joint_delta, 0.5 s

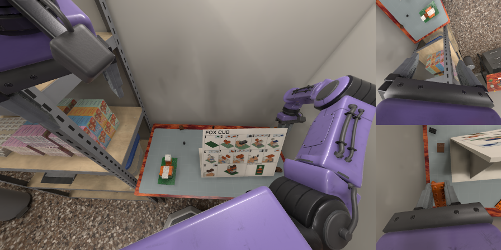R joints 131 51 -24 65 -3 -81 -2, 329 -675 172, -37 5 -93, 24 97 -4, 31. L joints 161 27 78 98 87 135 -135, 328 78 620, 26 14 -96, -45 89 1, 94. Torso joints 827. Base. Camera 122 -27 757, 59 -21 -78, -34 -94 0

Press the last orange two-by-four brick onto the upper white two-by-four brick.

R660334487713496667654470 L500499500499500501499500 B500500500
